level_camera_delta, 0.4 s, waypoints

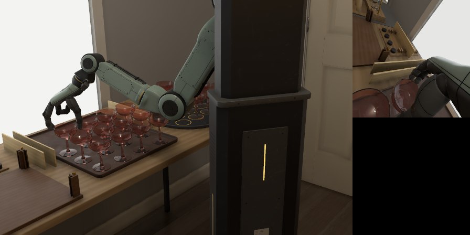R -433 610 1568, 0 100 0, -100 0 5, 90, tips 19 1 149, 31 111 150, 8 110 150, -13 48 80. Camera 1509, -1 35 94, 100 3 0

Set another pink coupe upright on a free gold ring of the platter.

R500504500500500500489t500504500i500493500m500491500r500500500
